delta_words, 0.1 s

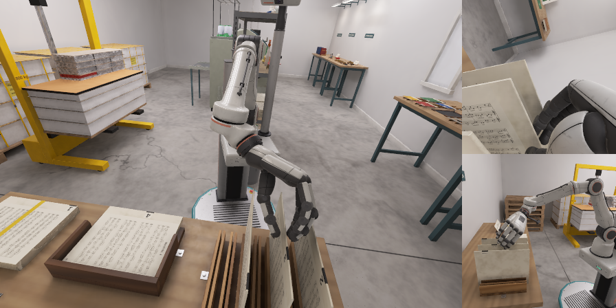R 142 385 319, 0 77 -64, 98 -12 -14, 14, tips 21 49 176, 30 84 178, 6 84 178, -17 85 173, -39 87 155. Camera 616, 3 51 86, 100 -5 0

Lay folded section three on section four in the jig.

R left 2 down 7 near 6 tipaway 0t500500500i500500500m501501500r500500500l500500500
